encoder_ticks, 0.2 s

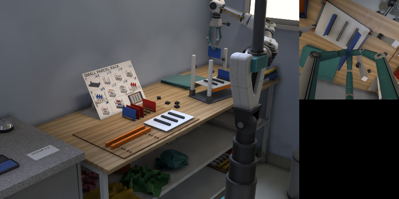R joints 115 69 -94 81 96 -108 -65, 540 -573 345, 1 2 -100, 20 98 2, 0, tips 0 -8 199, 4 4 199, -5 4 199. Torso joints 369. Base. Camera -751 1661 945, 60 -72 -36, -77 -64 0
3355,2833,982,2973,3141,819,1303,0,0,-8,199,4,4,199,-5,4,199,369,0,0,2048

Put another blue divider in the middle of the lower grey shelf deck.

3296,2879,970,2988,3109,887,1273,6,0,6,194,-9,-7,192,10,-6,192,369,0,0,2048
